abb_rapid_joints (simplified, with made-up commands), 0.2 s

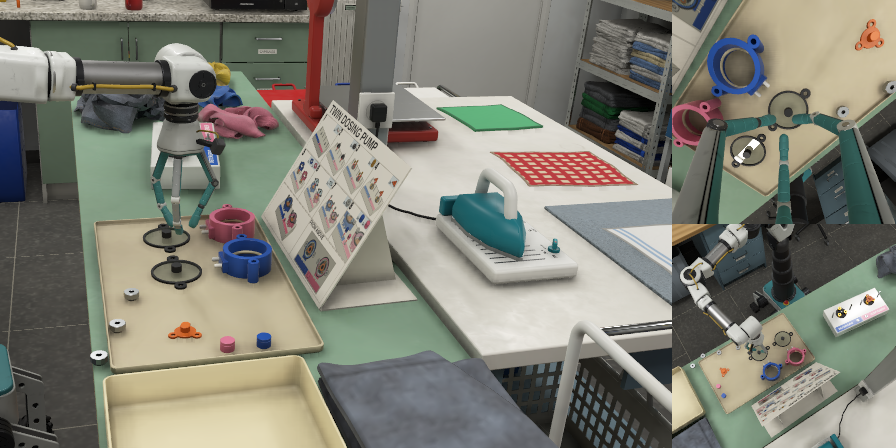R joints 73 85 -77 90 -91 85 0, 441 -521 104, 0 1 -100, -100 -9 0, 29, tips 0 -21 199, 18 11 199, -18 10 199. Torso joints 415. Base. Camera 61 -1924 752, 41 82 -40, 91 -42 7
MoveAbsJ [73.0,84.5,-77.3,89.6,-91.5,85.1,-0.3], v10, fine, tool0;
g_MoveTo 28.8;
Set_thumb [0.0,-20.6,199.1];
Set_index [18.2,10.7,199.1];
Set_middle [-18.0,10.3,199.2];
Set_torso [414.6];
Set_base [0.0,0.0,0.0];

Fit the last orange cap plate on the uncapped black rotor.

MoveAbsJ [70.6,87.7,-77.6,82.7,-90.1,82.4,-12.4], v300, fine, tool0;
Set_thumb [0.0,-20.0,199.0];
Set_index [18.1,10.6,199.2];
Set_middle [-18.0,10.2,199.3];
Set_base [0.0,0.1,0.0];
